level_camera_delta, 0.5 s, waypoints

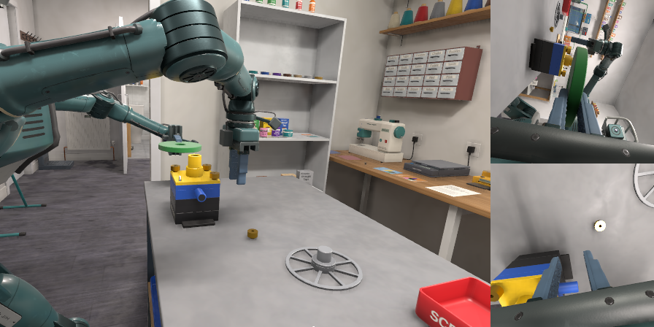R -7 195 699, 0 100 -1, 42 0 -91, 35. L -222 183 1037, 34 -1 -94, 1 -100 1, 16. Base. Camera 323, 1 22 97, 100 -6 0

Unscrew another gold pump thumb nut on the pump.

R446446570500619500500 L500500499501501500498 B500500500
